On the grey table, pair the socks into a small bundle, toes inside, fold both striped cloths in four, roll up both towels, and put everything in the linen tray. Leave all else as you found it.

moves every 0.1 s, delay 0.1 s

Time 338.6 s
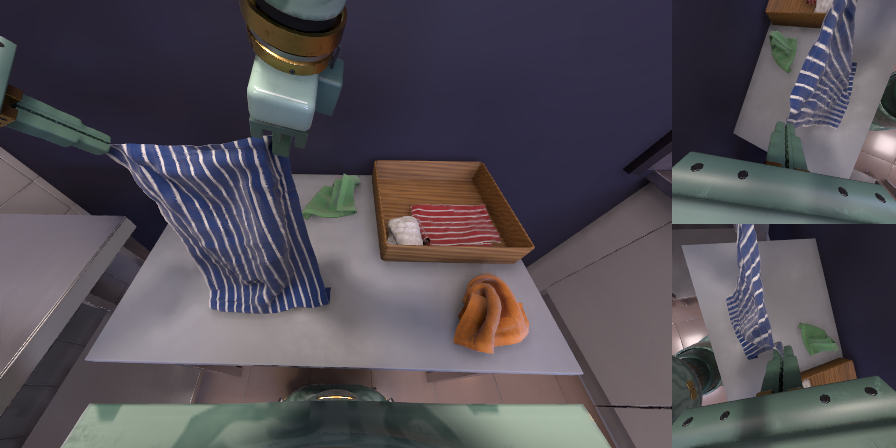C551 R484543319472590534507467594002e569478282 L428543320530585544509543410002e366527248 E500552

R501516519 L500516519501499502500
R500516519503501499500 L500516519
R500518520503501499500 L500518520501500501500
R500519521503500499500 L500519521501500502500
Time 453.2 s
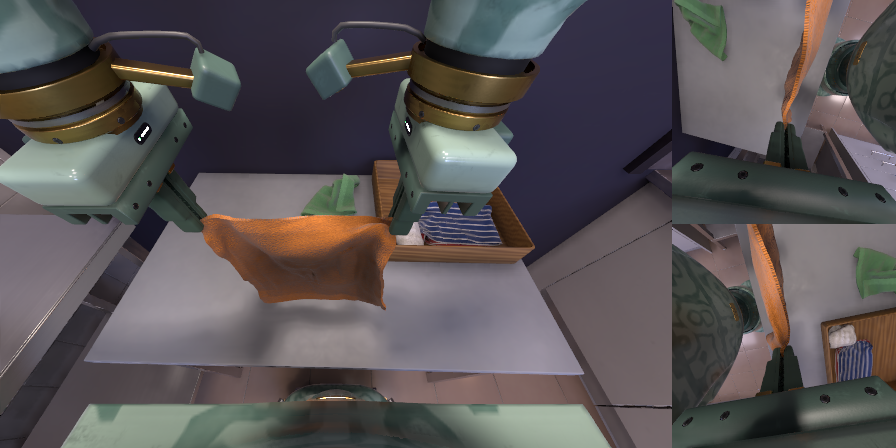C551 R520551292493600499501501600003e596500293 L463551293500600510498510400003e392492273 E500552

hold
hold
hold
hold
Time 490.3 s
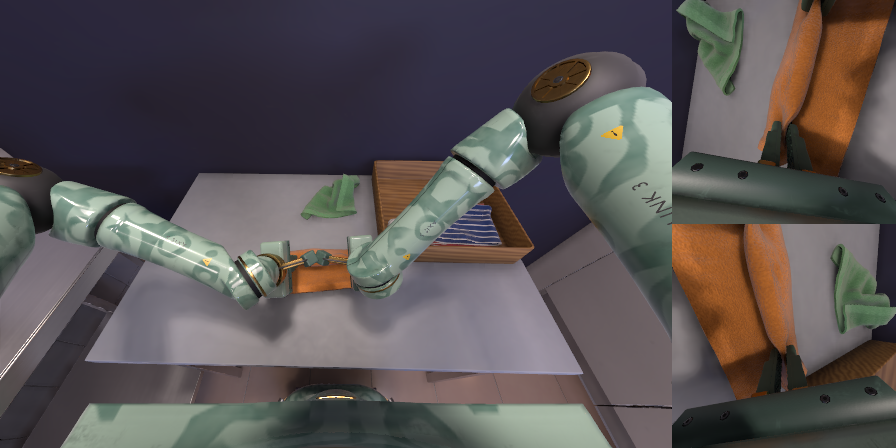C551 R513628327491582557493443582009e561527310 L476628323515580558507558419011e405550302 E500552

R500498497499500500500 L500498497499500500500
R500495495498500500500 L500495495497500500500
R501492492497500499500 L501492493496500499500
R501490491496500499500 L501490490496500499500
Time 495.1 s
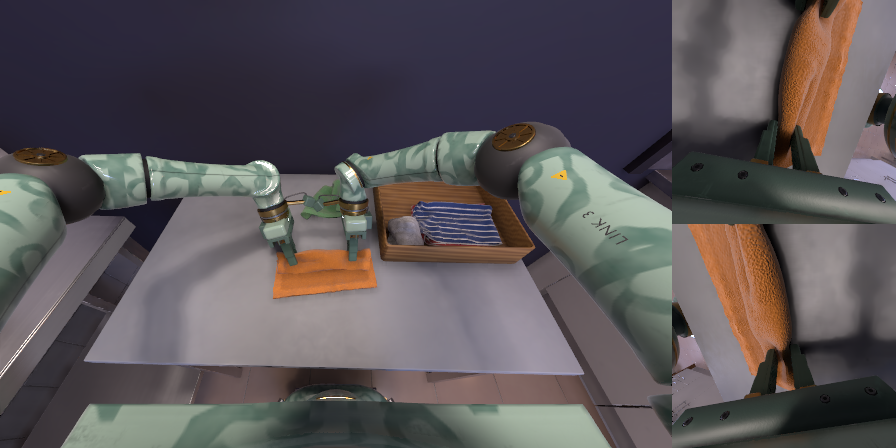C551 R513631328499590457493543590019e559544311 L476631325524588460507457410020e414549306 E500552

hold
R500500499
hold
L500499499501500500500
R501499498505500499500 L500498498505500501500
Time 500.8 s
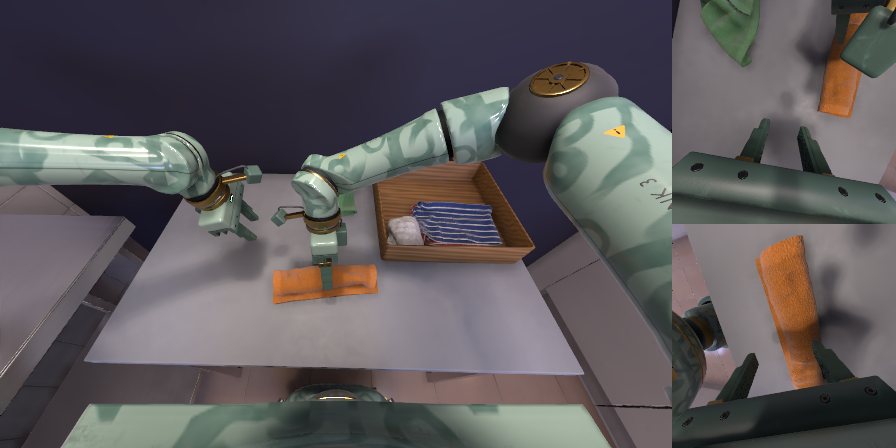C551 R496616310503595470493530595075e558529310 L456603332523596516507515401040e385527287 E500552

hold
R500499499
hold
hold
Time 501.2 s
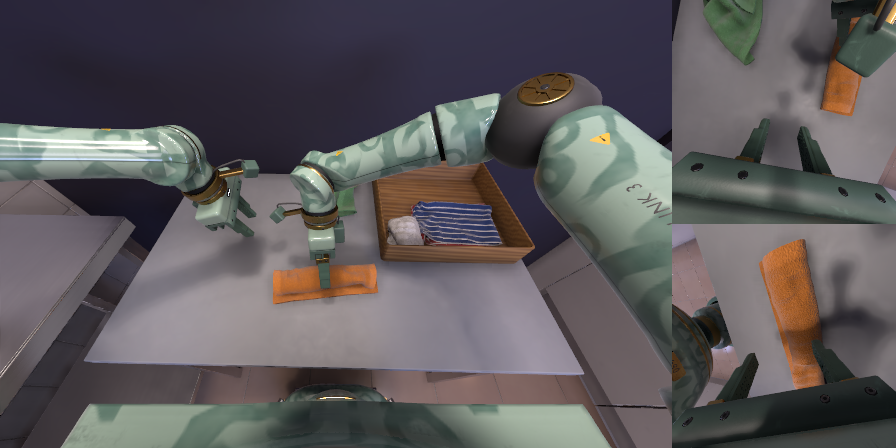C551 R496616310502594466493534594075e556532311 L455602333523596515507514401040e385526287 E500552

hold
R500506500504500500503
R500512500508500500505
R500517500509500501500
R500520501509500501503
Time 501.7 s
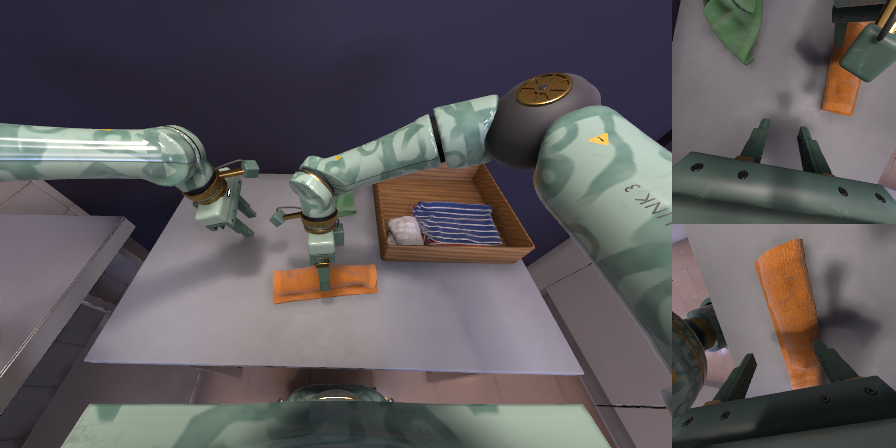C551 R496619310503596471493529595080e556532311 L455602333523596516507514401040e385526286 E500552

R500521501510500501500
R499521501510500501500
R499520500509500501500
R500517501509500501505
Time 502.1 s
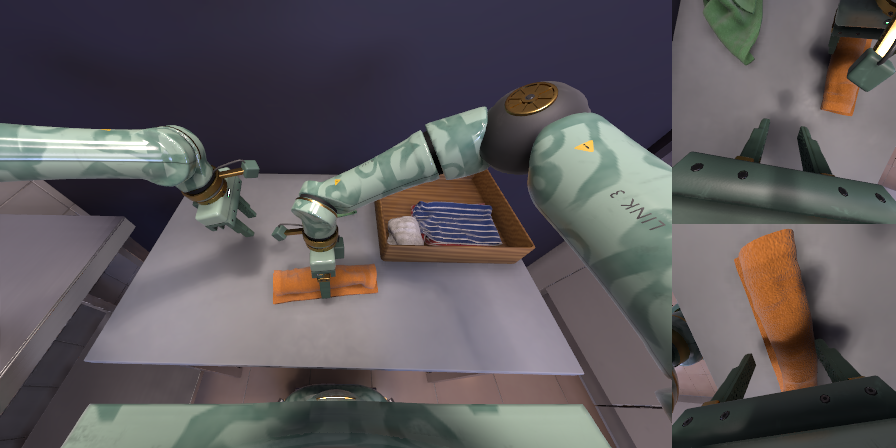C551 R495628311501599485492515599083e555534311 L455602333523596516507514401040e385526287 E500552

R501512501510500501500
R500508501510500501491
R500504500506500501500
R500501500503500500490
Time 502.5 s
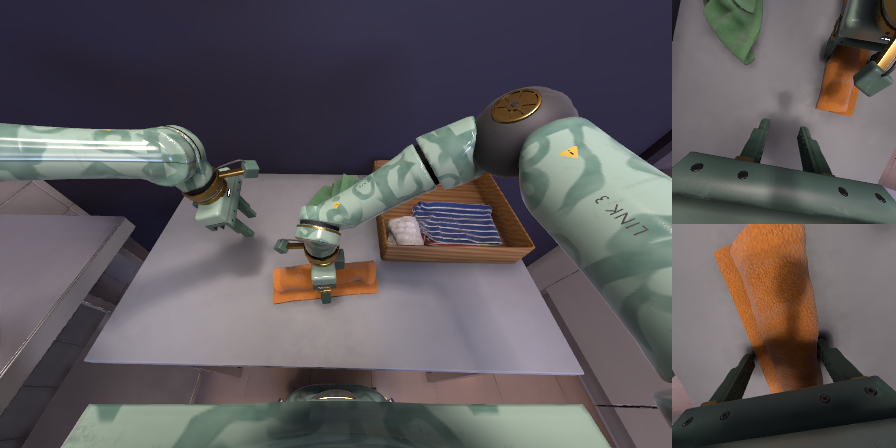C551 R495633312500600499492501600079e553534310 L455602333523596516507514401040e385526287 E500552

hold
R500500500501500500491
hold
R500499500501500500492
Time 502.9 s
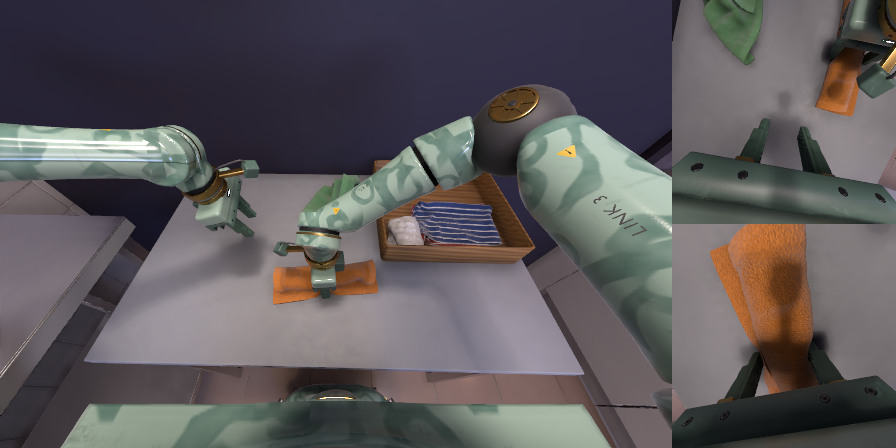C551 R495634312500600502492498600060e552534310 L455602333523596516507514401040e385526287 E500552

hold
R500500500501500500490
R500500500501500500490
R500500500501500500492
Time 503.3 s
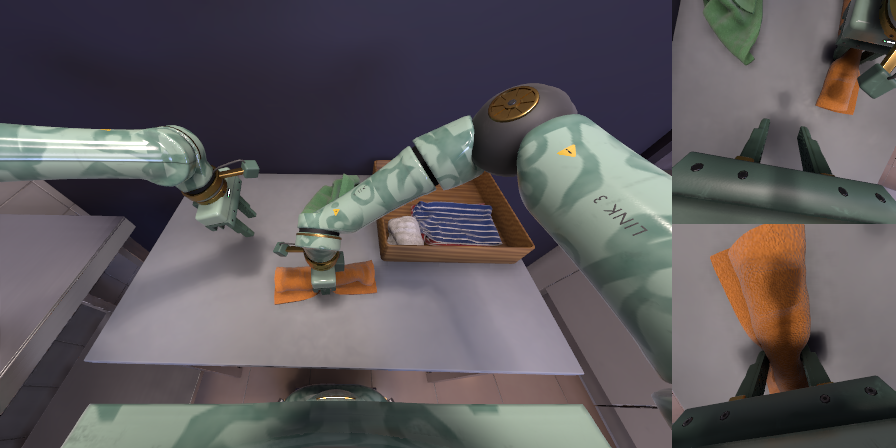C551 R495634312500600503492497600042e552534310 L455602333523596516507514401040e385526287 E500552

R500500500501500500500
R501500499501500501490
R501499499501500501490
R500499500501500500500
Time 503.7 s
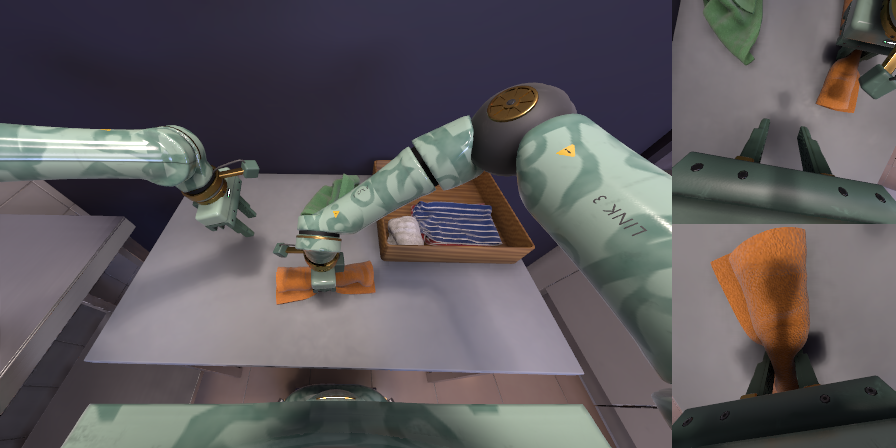C551 R495634312500600504492496600025e552534310 L455602333523596516507514401040e385526287 E500552

hold
R500500500
hold
hold
R502492502501501500500
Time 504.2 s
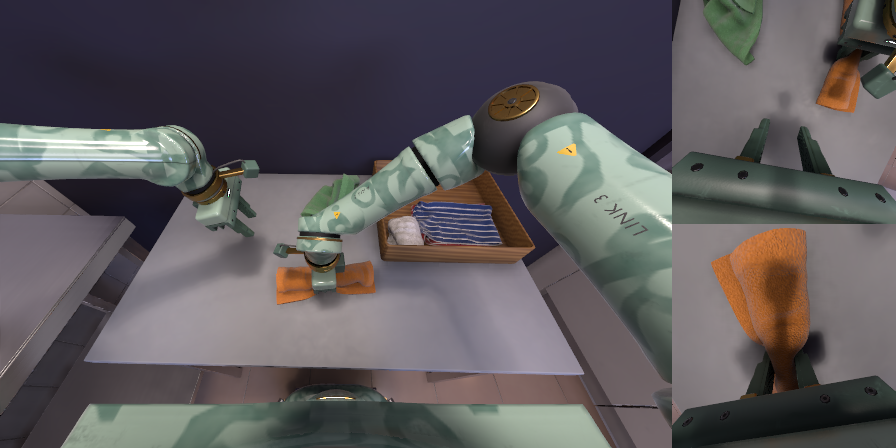C551 R495634312500600505492495600025e552533310 L455602333523596516507514401040e385526287 E500552

R503484505502501500500
R505478507502500500500
R506475507502500500500e507479498
R506472509502500500500e509476497
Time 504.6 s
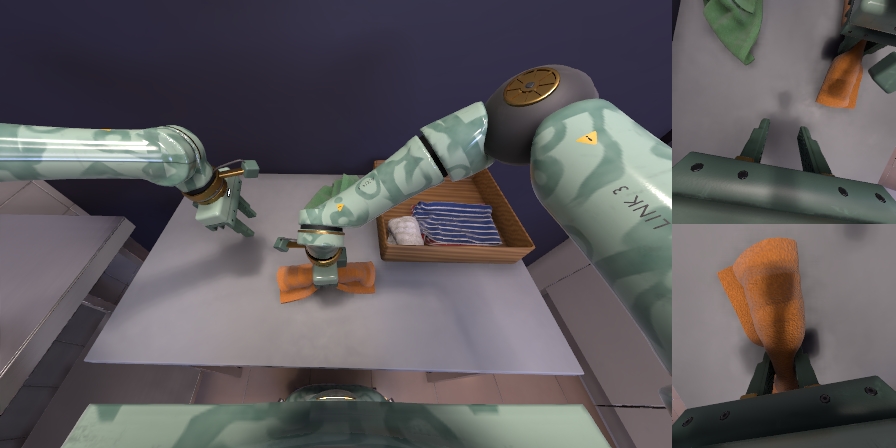C551 R496628314500600507493493599025e554529310 L455602333523596516507514401040e385526287 E500552

R506471510502501500500e509476496
R506470510502501500500e513477496
R507470510
R506472509502500500500
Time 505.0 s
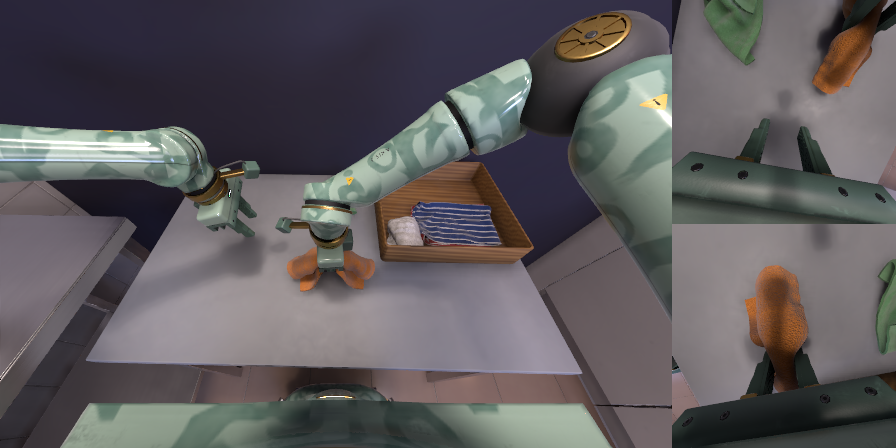C551 R499617318499599510494490599025e558519309 L455603334523596516507514401040e385527287 E500552

R505473509
R505477507502501500500
R504481506502501500500
R502489503
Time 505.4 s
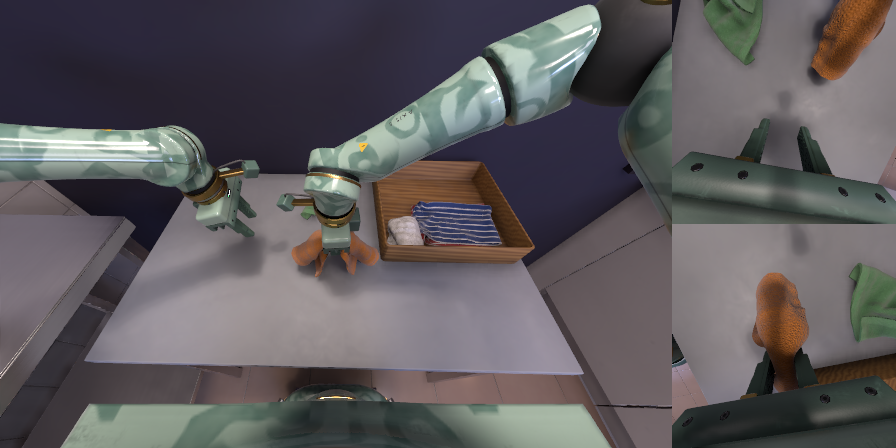C551 R502605322499599513494487599025e563512307 L455603333523596516507514401040e385527287 E500552

R501496501
hold
hold
hold
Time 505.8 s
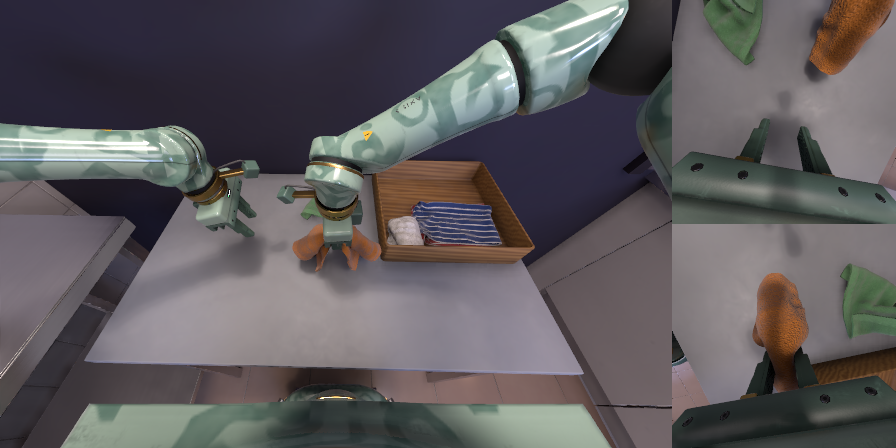C551 R502603323499599514495486599025e563510306 L455603333523596516507514401040e385527287 E500552

hold
hold
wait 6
R497499489498500500500
R494500478495501500500
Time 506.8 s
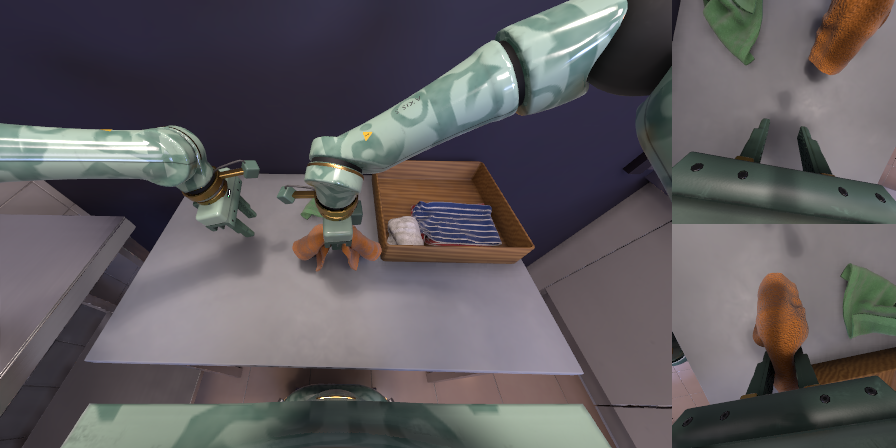C551 R502603323499599514495486599025e563510306 L455603333523596516507514401040e385527287 E500552

R491501469494501500500
R490501465494501500500
R490500463494501499500
R489500463494501499500
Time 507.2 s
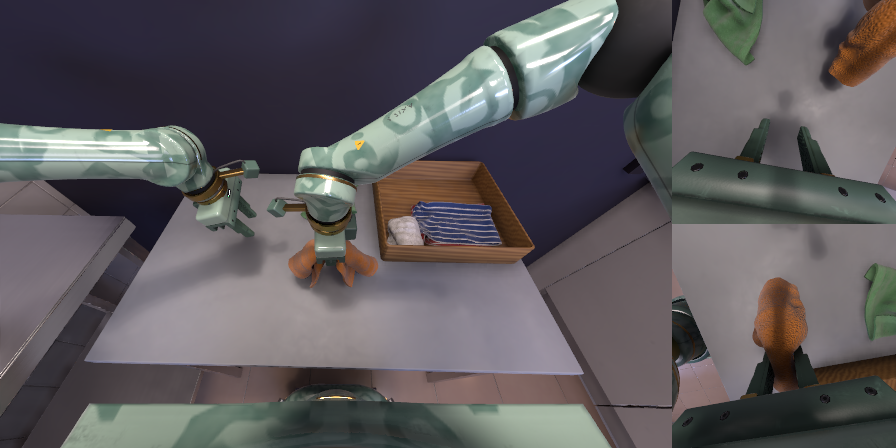C551 R499603311499600506496494600025e561511306 L455603333523596516507514401040e385527287 E500552

R490501465494501500500
R491502469493501500500
R494502477493501500500
R496502485494501500500
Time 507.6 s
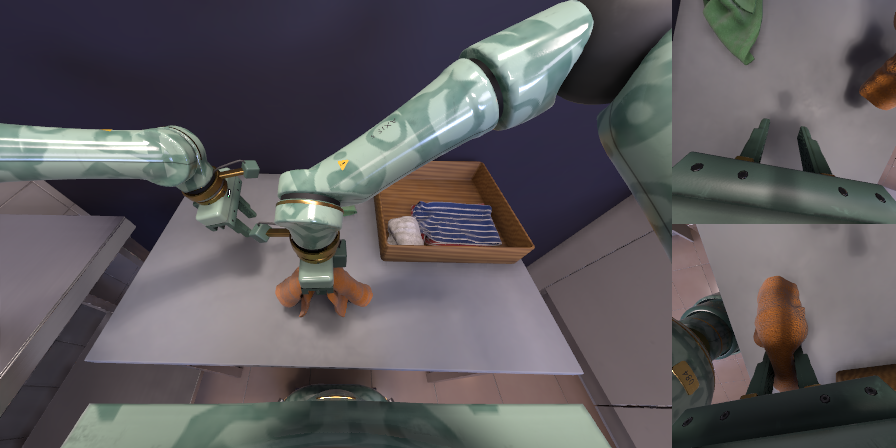C551 R494604297500600497497503600025e556512307 L455603333523596516507514401040e385527287 E500552

R498503495
R499505503500500500500
R500506511502500500500
R500508516503501500500
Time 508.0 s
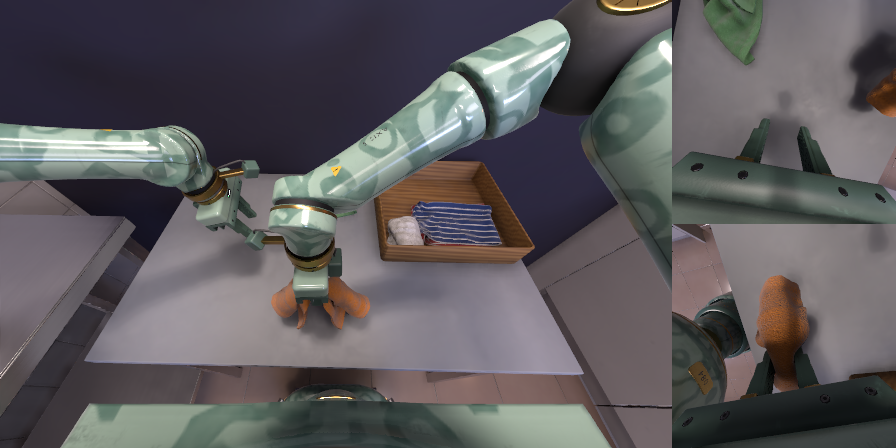C551 R493605294500600493498507600025e555515307 L455603333523596516507514401040e385527287 E500552

R500510519503501500500
R500511522
R500511523502500500500
R501511524503501500500
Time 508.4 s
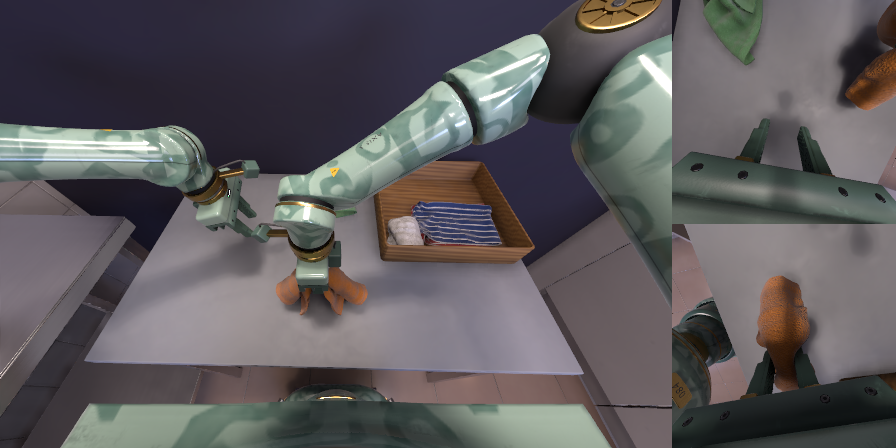C551 R493609302500600496499504600025e555517308 L455603333523596516507514401040e385527287 E500552

R500512523503501501500
R500512522503500501500
R501511521502500500500
R500511519502500500500
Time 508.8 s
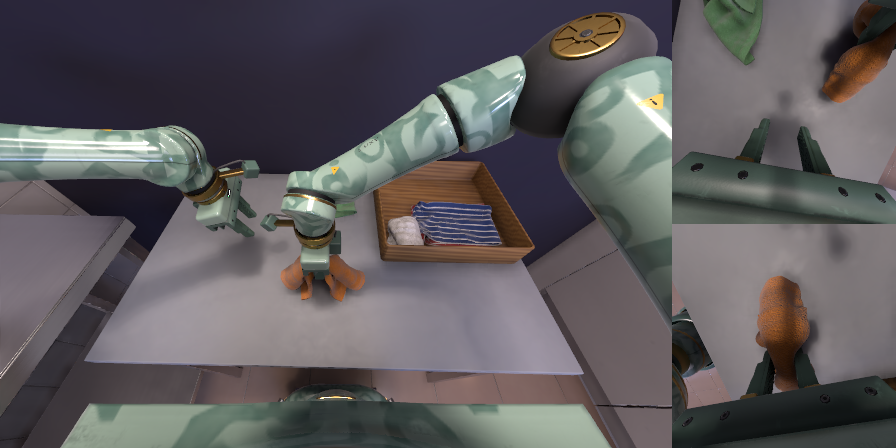C551 R493615312500600499499501600025e555521309 L455603333523596516507514401040e385527287 E500552

R500512519
R500513520
R500514521501501500500
R500514521502501500500
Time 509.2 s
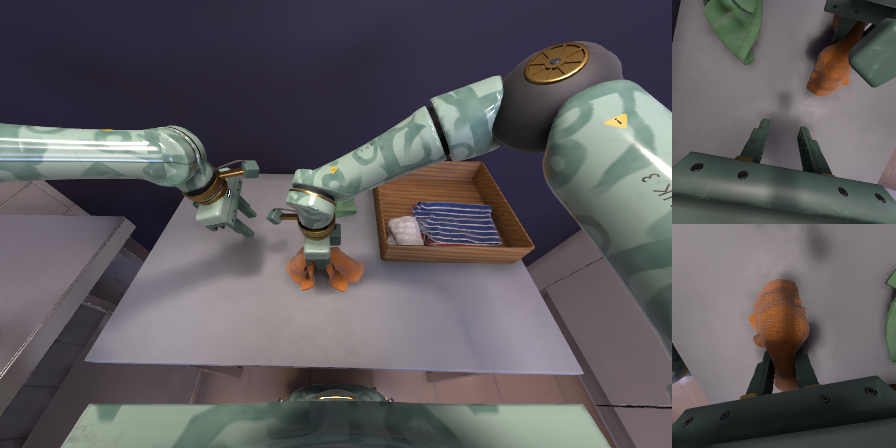C551 R493620321500600501499499600025e554526310 L455603333523596516507514401040e385527287 E500552

R500514521
R500514520502500500500
R500513519
R500512518
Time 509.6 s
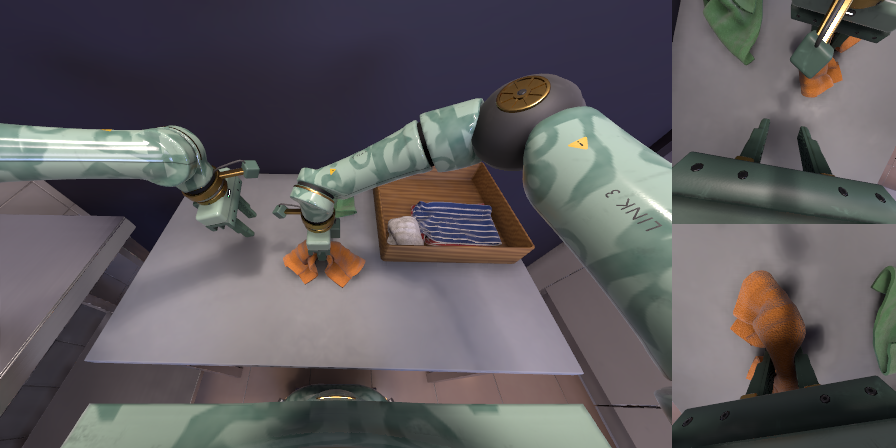C551 R493626330500600503500497600025e552532310 L455603333523596516507514401040e385527287 E500552

R500512517501501500500
R500511516502501500500
R500509514
R500507511502500501500
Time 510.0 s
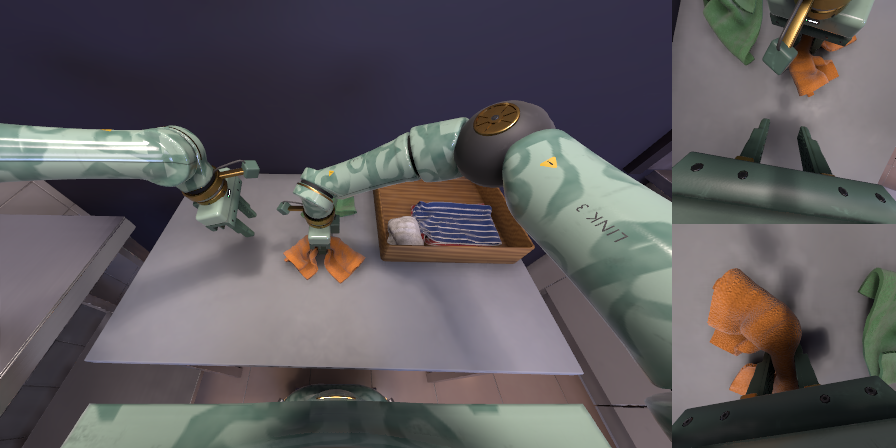C551 R494632337501600504501496600025e549538310 L455603333523596516507514401040e385527287 E500552

R501505506
hold
R500500501
hold
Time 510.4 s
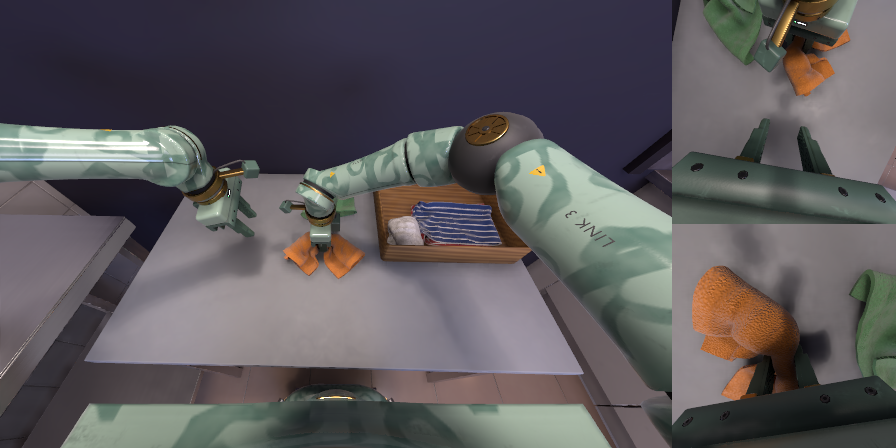C551 R494634340500600505501495600025e549541310 L455603333523596516507514401040e385527287 E500552

hold
hold
R500500495
R500499491
R500499488
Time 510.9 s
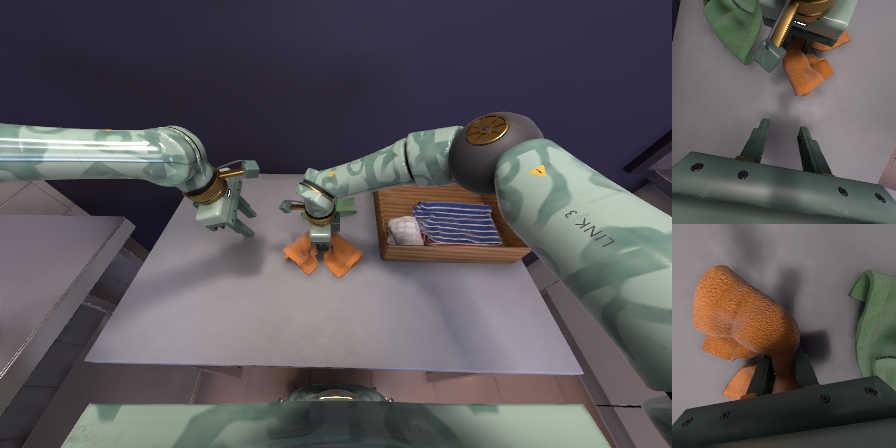C551 R494634340500600505501495600025e549540310 L455603333523596516507514401040e385527287 E500552

R500499486
R500500484
R500500483
R501499482
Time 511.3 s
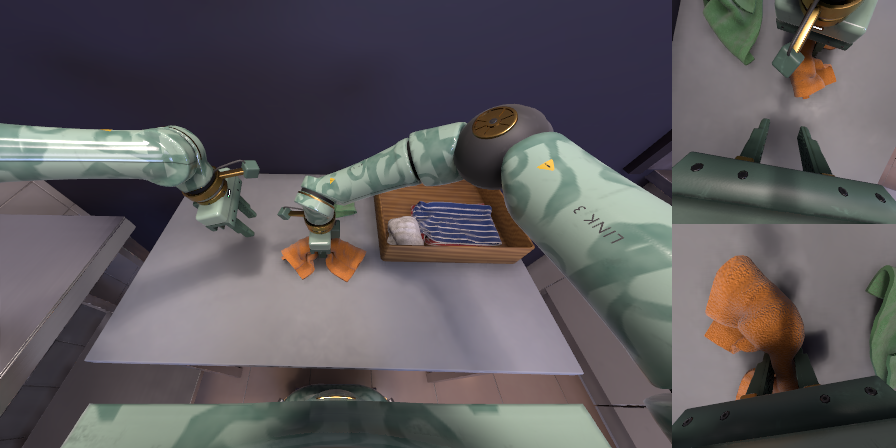C551 R493634334500600506501494600025e550538310 L455603333523596516507514401040e385527287 E500552

R501499483e498492500
R500499484
R500499484
R500499487
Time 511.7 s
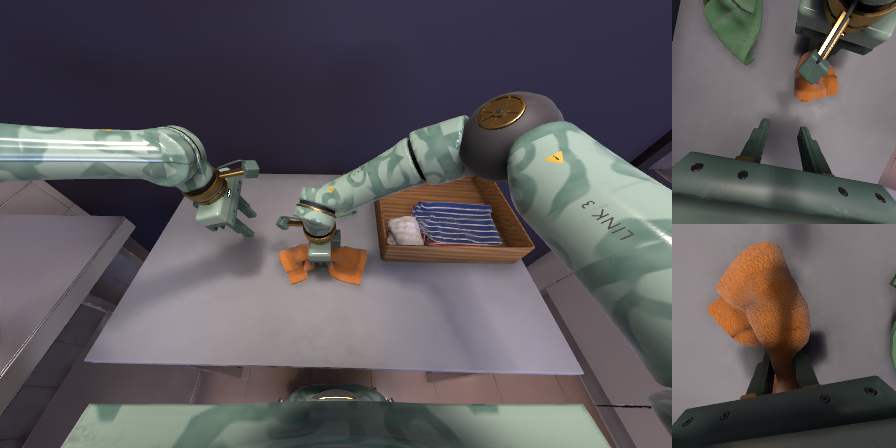C551 R493634327500600506501494600025e550535310 L455603333523596516507514401040e385526287 E500552

R500500490
R500500494
hold
hold
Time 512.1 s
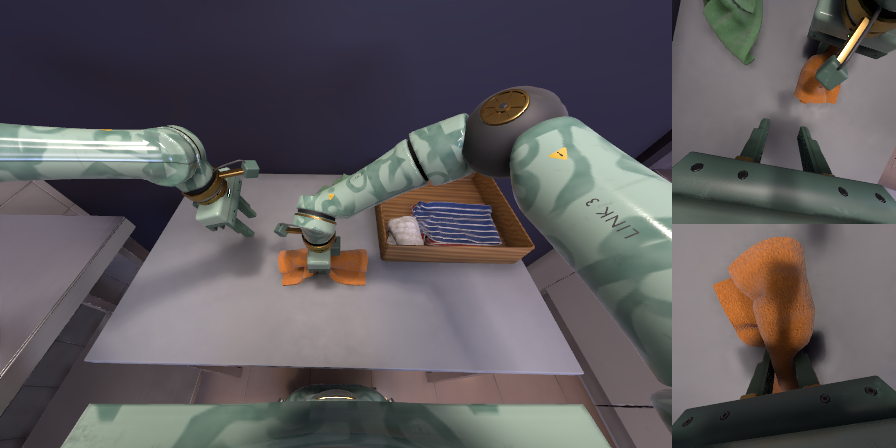C551 R493633323500600506501494600025e550534310 L455602333523596516507514401040e385526287 E500552

hold
R500499498500500500516
R500499498500500500530
R500499498
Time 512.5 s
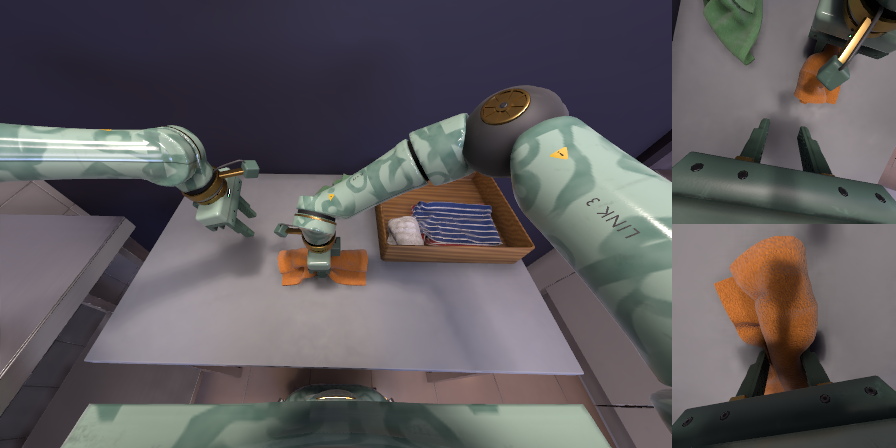C551 R493633323500600506501494600054e550534310 L455603333523596516507514401040e385526287 E500552

R500499498500500500515
R500499498
R500499498500500500515
R500498498
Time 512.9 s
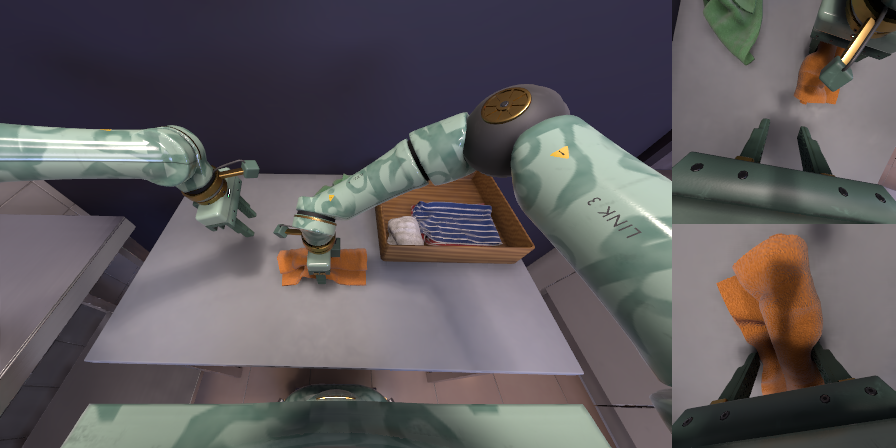C551 R493633322500600506501494600083e550534310 L455603333523596516507514401040e385526287 E500552

R500497499
R500491500
R500484500
R500475500
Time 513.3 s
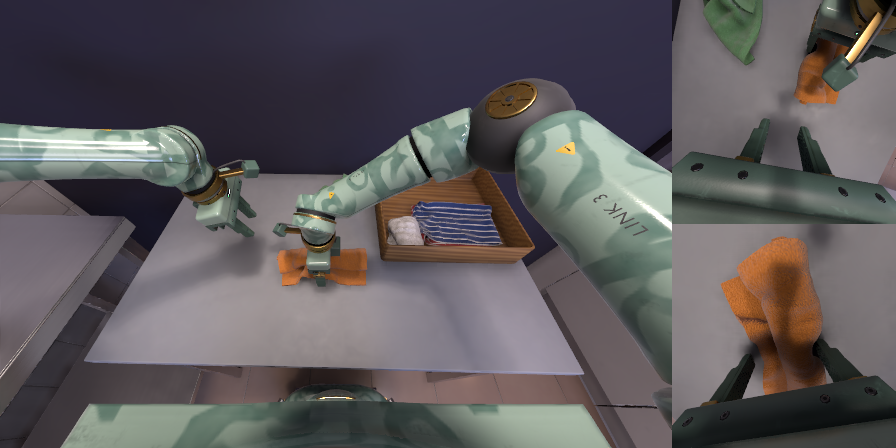C551 R493631322500600506501494600085e550533310 L455603333523596516507514401040e385526287 E500552

R501470501
R501470501
R500474501
R500484500
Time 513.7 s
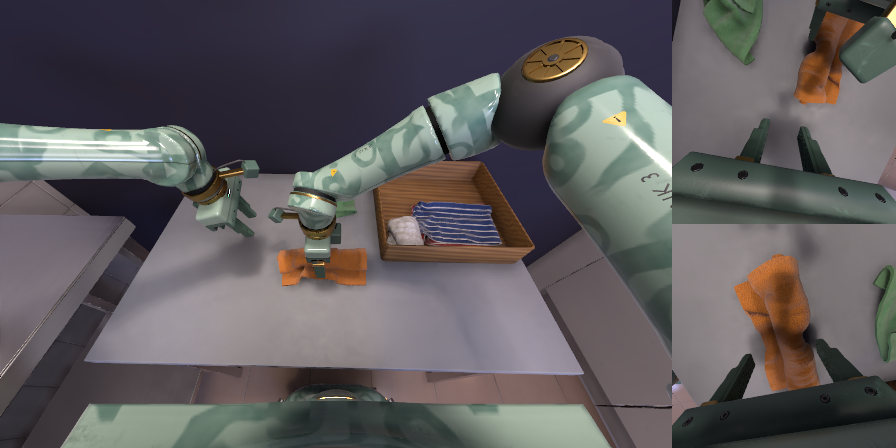C551 R493619322500600506501494600085e553525309 L455603333523596516507514401040e385526287 E500552

hold
hold
hold
R504500501497500500497 L505502498496501500505
R509500502494500500495 L510506497493501500510e512498512
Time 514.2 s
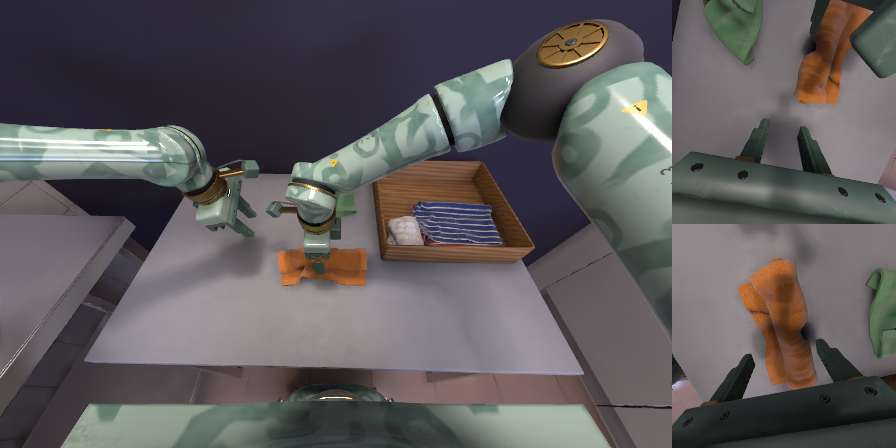C551 R493616322500600506501494600085e554522309 L455603333523596516507514401040e385526287 E500552

R513500503493500501500 L515509496491502500500e517497516
R514500503493500501497 L517510495491502501505e518502517
R516499502494501501500 L518511493492502501500e519504517
R517499502494500501500 L519513493492502500505
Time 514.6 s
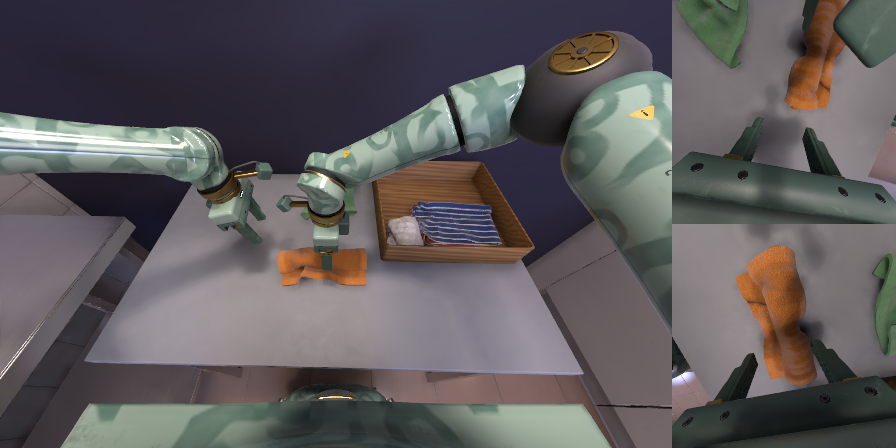C551 R498616324499600496501504600077e559524310 L460606332523597503505502400055e391526293 E500552

R517499503493500501500 L520513493491502500500
R517500504493500500495 L520513493491502500505
R517500504493500500500 L519511494492502500500
R515500503493500501500 L517510494492502501505
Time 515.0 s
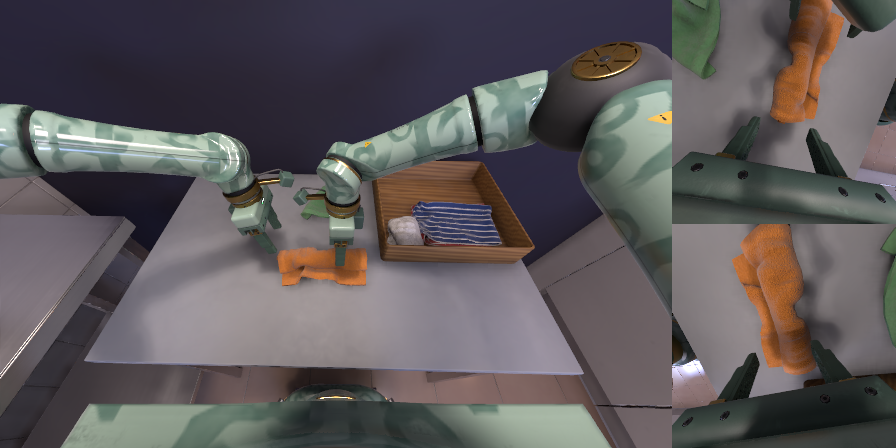C551 R505616325498599487501513599072e566526310 L468612329522597490502490401065e400530299 E500552

R513499502494500501500 L515509495491502501500
R511499502494500501500 L512508496492502500500
L507504497495501500500
R501500500499500500497 L502501499
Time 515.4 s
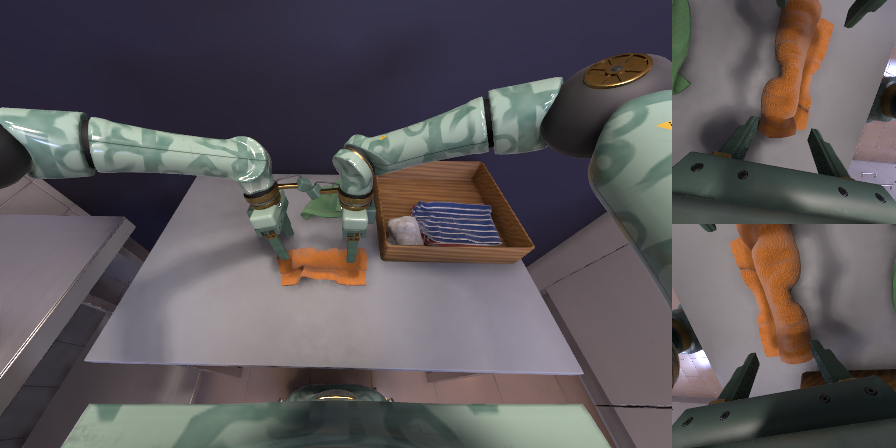C551 R511616326496597477501523597072e570528310 L475616327520595478499477403070e408534304 E500552

hold
hold
hold
hold
R501504500498500500500 L499504500499500500500
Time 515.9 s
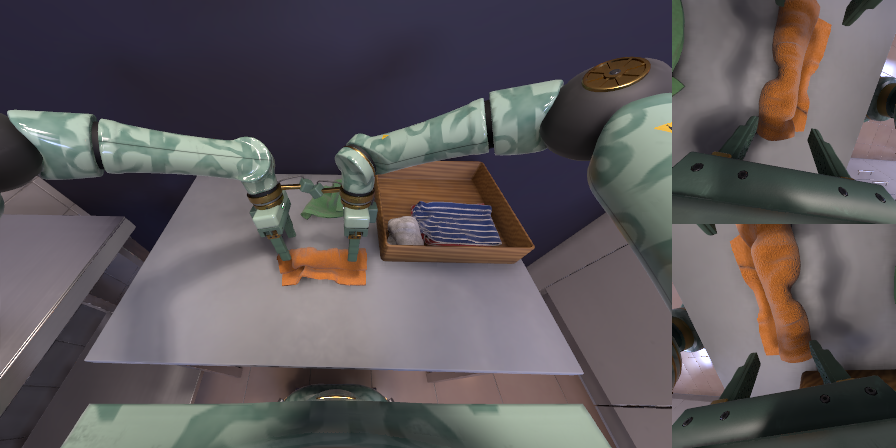C551 R511616326496597476501524597069e570528310 L475616327520595476499476403070e409534305 E500552

R502510502497501500500 L499510501498500500497
R503514503497501501497 L499514502497500501500
R503516504497500501496 L498516502497501501500
R503517504497500501500 L498516502497501501500
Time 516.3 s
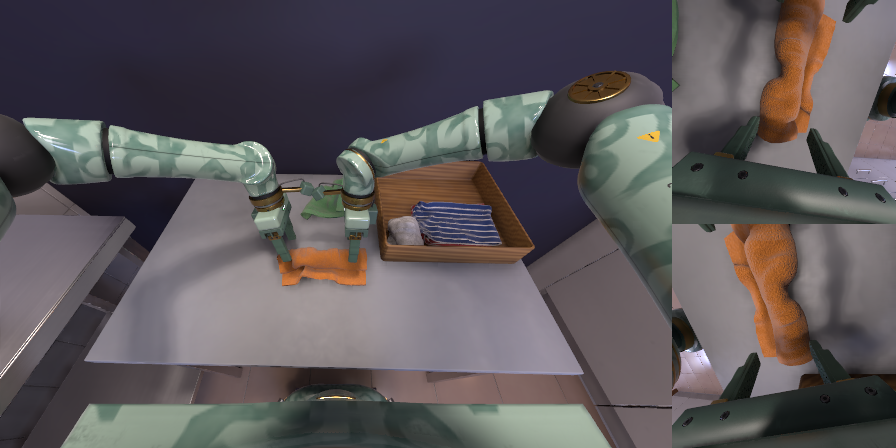C551 R512620327495596473501527596068e570532310 L475620328520594473499473404067e410537305 E500552

R502517504497500501500 L498517502497500501497
R502516503497500501500 L498515503497500501500
R503515502497500501497 L499514502497500501500
R502511502497501501500 L499510501497500501500
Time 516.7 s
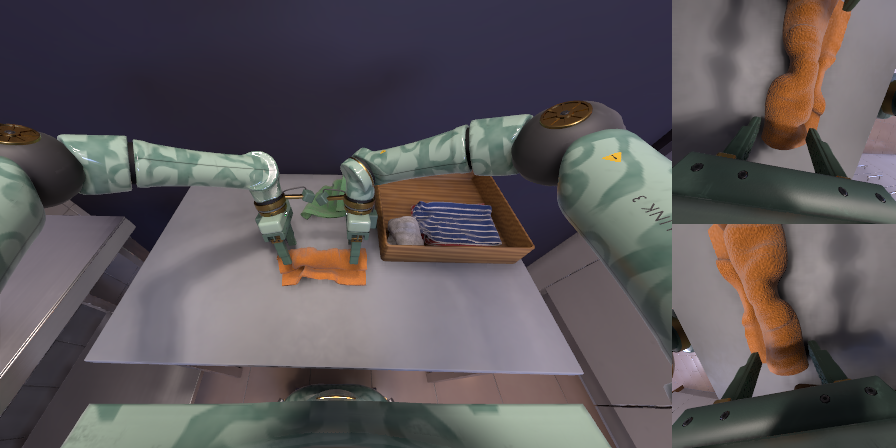C551 R513627329494595468501532595065e568539311 L474627329518593469499468405064e413543307 E500552

R501507501497501501492 L499507501497500501491
R500503500 L500504500498500501500
R500501499498500500493 L500501499498500500492
R500501498 L500501497498500500500
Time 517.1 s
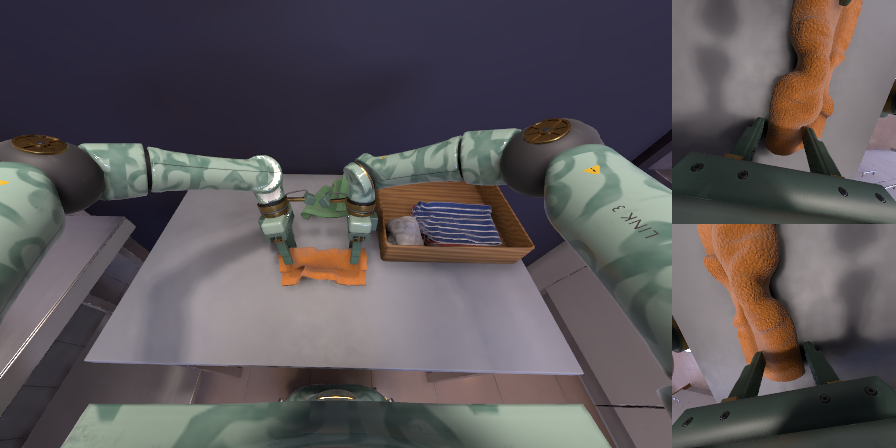C551 R514631330492593464501536593054e567543311 L474630329517592465499464407055e416546307 E500552

R500501497498500500490 L500501497499500500492
R500501496498500500490 L500501496499500500500
R500500496499500500494 L500500496498500500492
R500500496499500500500 L500500495
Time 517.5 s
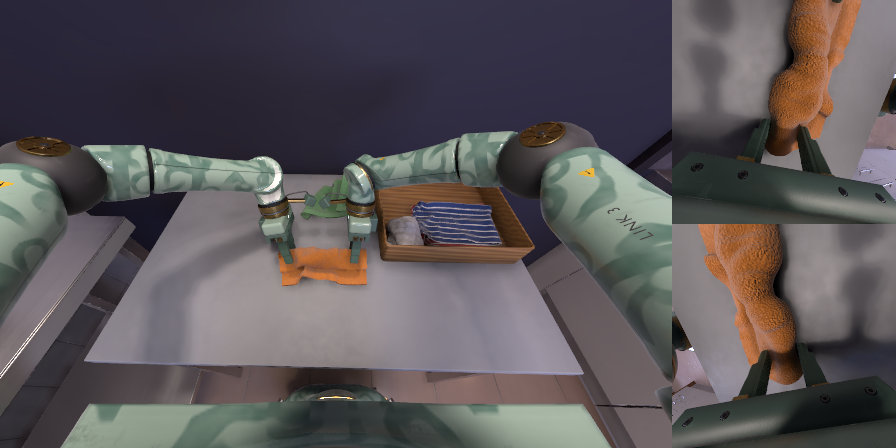C551 R514631329492592462501539592037e567544311 L474631328517591463499462407039e416546307 E500552

R500500496499500500492 L500500496498500500493
R500500496498500500500 L500500496
R500499496498500500493 L500500497499500500492
L500500497498500500500
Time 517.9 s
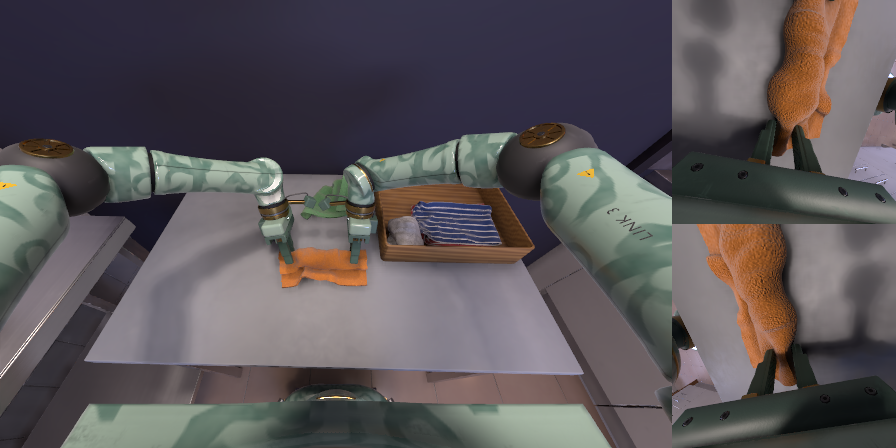C551 R514632327492591460501540591023e567544311 L474631327517590460499460409024e416547307 E500552

R500500498499500500500
hold
hold
hold
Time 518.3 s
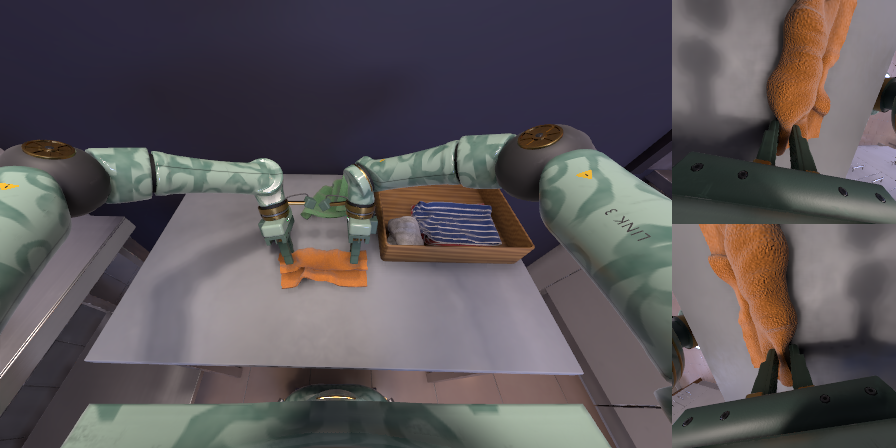C551 R514632327492591458501542591017e567545311 L474631326517589458499458409016e417547307 E500552

R501498498504500500500 L499498499504500500500
R503497497508500501500 L497496498508501500500
R503495497510500501500 L496495497510501501500
R503495497510500501500 L496494497510500501500
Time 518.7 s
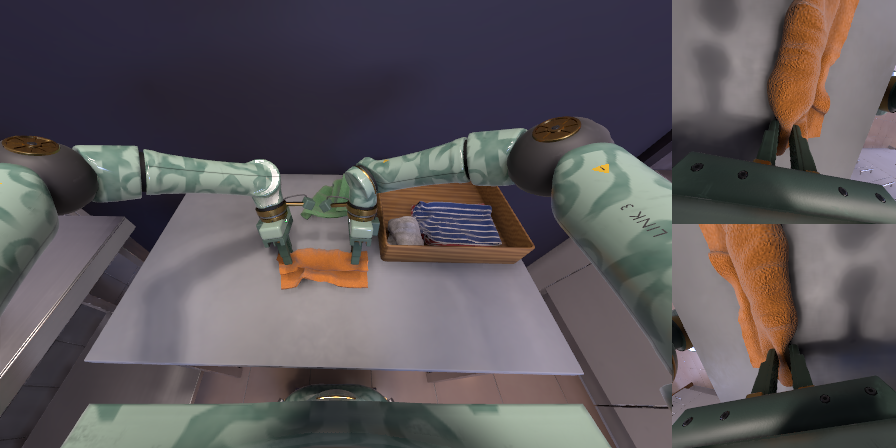C551 R515631326492593465501535594017e570542311 L473630326517592465498465406016e414546307 E500552

R504494496510501501500 L496494497510500500500
R504493496510501502500 L496493498510500500500
R503492497510500502500 L497492498510500501500
R503491498510500501500 L498491499510500501500
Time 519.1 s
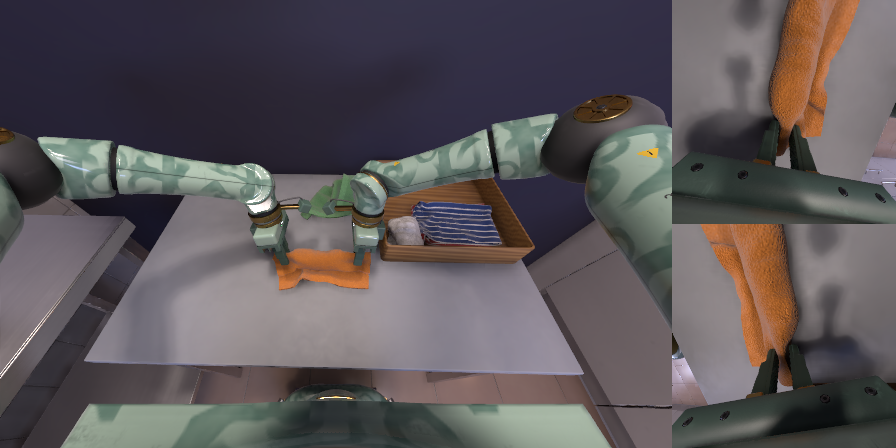C551 R516628325490597480501521598017e576536310 L471628325516597479499479402016e408541304 E500552

R503488499509500501500 L499489500509500500500
R504485501508500501500 L500486501509500500500
R505481503508500501500 L502481502509500500500
R505477504509500501500e508474494 L503476504509500500500
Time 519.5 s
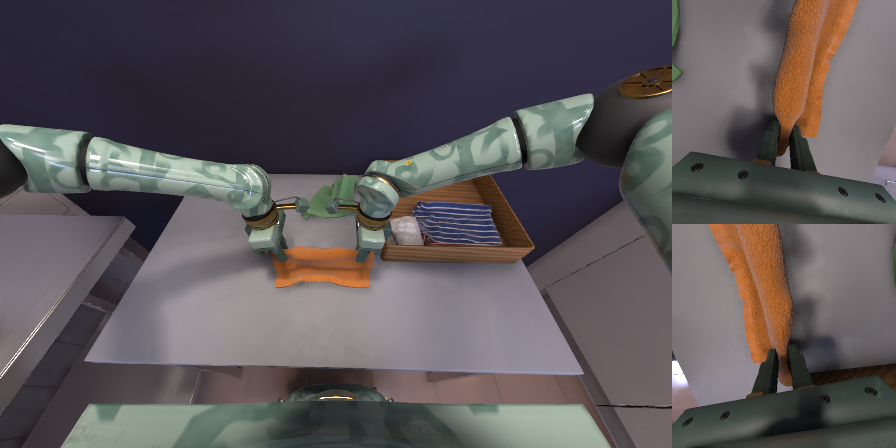C551 R517623325488599493501507600016e580530309 L471623325515599493499493400016e405536303 E500552

R504472504509500501500e508473493 L503472506509500500500
R504469505509500500500 L504470506509500500500
R504468507508500500500 L504468507508500500500
R504467507508500501500 L505466508508500500500
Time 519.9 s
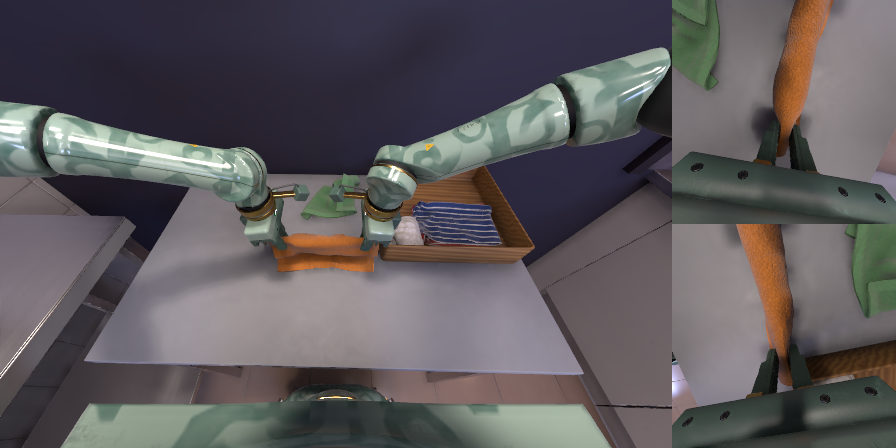C551 R519611327487599506501494600016e584519306 L473611328516599506499506400016e403528301 E500552

R504467507509500501500 L505467508509500500500
R504468507509500501500 L505467507509500500500e500477495
R503470506508500501500 L504469506509500500500
R503472506508500501500 L504472506509500500500
